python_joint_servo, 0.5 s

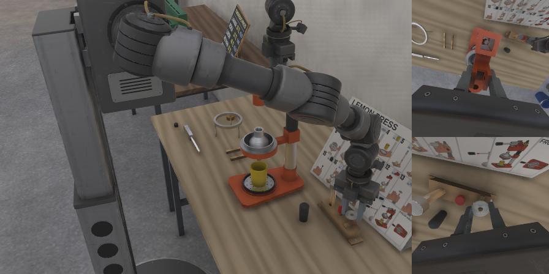R joints 69 13 -123 43 -48 10 -84, 591 -260 84, 0 0 -100, 58 -82 0, 34. L joints 109 1 -112 103 -65 13 17, 463 19 406, 0 0 -100, 10 -99 0, 34. Torso joints 904. Base. Camera 24 -1080 973, 16 82 -54, 97 -23 -6
right.servo_j([1.197, 0.224, -2.155, 0.759, -0.839, 0.176, -1.469])
right.gripper.move(0.034)
left.servo_j([1.896, 0.023, -1.958, 1.799, -1.127, 0.234, 0.297])
left.gripper.move(0.034)
torso.move(0.904)
base.move(0.000, 0.000, 0.000)

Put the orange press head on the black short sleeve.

right.servo_j([1.198, 0.226, -2.154, 0.763, -0.839, 0.173, -1.468])
right.gripper.move(0.000)
left.servo_j([1.884, 0.020, -1.963, 1.801, -1.124, 0.219, 0.299])
left.gripper.move(0.000)
